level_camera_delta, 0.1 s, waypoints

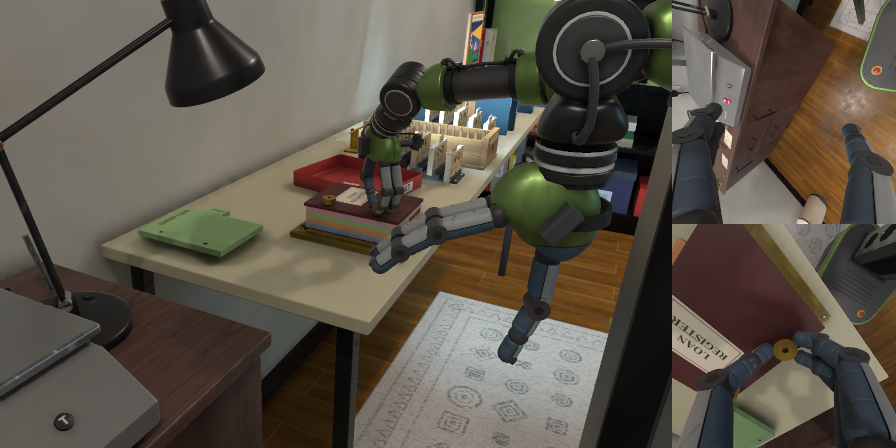R 94 393 1038, 1 100 -1, 45 -1 -89, 21, tips 0 -20 145, 12 18 146, -12 18 146. L 110 260 448, -59 81 6, 80 59 -6, 126, tips 0 75 145, 12 -74 147, -12 -74 147. Base. Camera 1286, 1 39 92, 100 -3 0

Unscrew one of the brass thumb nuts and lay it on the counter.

R500500500500513501504t500499500i500503500m500503500 L499500501499500501500 B500499500
